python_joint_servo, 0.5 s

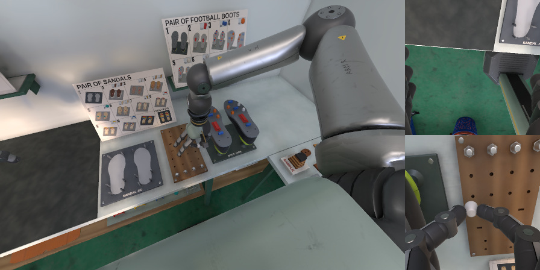R joints 106 33 -115 117 -68 5 82, 458 -135 126, 1 4 -100, 0 100 4, 9, tips 0 -15 144, 23 90 139, 0 12 146, -23 93 137. L joints -15 133 16 109 -71 37 -142, 453 425 333, 0 0 -100, 0 -100 0, 126, tips 0 76 145, 23 -74 147, 0 -74 147, -23 -74 147. Torso joints 759. Base. Head -21 53. Camera 124 -25 660, 56 -22 -80, -36 -93 0
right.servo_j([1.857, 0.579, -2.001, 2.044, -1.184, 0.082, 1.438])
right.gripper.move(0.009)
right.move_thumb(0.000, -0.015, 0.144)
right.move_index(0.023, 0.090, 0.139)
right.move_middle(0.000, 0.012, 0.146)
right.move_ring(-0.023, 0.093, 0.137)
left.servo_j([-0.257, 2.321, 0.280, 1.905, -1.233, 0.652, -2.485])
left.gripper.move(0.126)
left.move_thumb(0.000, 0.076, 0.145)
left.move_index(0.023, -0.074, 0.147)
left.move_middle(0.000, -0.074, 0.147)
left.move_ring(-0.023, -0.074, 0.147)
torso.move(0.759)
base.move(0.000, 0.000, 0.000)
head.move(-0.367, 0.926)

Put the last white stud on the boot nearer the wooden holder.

right.servo_j([1.967, 0.624, -2.023, 1.815, -1.252, 0.263, 1.169])
right.gripper.move(0.000)
right.move_thumb(0.000, -0.005, 0.141)
right.move_index(0.023, 0.087, 0.140)
right.move_middle(0.000, -0.002, 0.141)
right.move_ring(-0.023, 0.093, 0.136)
left.servo_j([-0.260, 2.321, 0.281, 1.904, -1.232, 0.651, -2.484])
